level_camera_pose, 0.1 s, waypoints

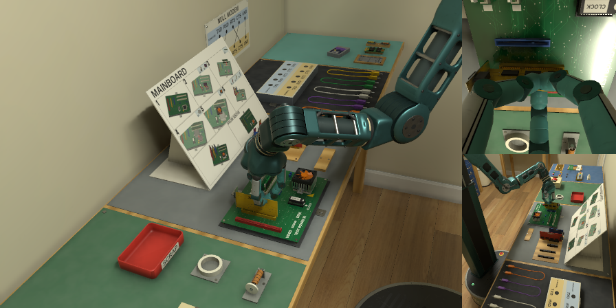R 30 658 828, -4 100 5, 57 6 -82, 0, tips 0 -5 151, 5 3 151, -7 4 150. Base. Camera 723, -4 54 84, 100 7 0
R508665457496600505557506418000t500500500i500500500m500500500 B500500500

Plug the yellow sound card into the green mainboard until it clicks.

R508668457497600504557505418059t500538467i459476446m542476449
